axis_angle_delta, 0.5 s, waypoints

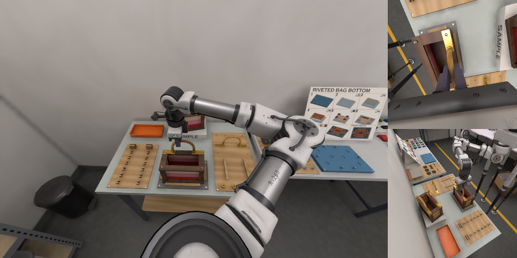R 635 86 198, 1 0 -100, 100 1 1, 11. Base. Camera 252 3 659, 72 3 -70, 4 -100 0

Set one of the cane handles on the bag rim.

gripper: 2.4
base: 0.0 0.0 0.0
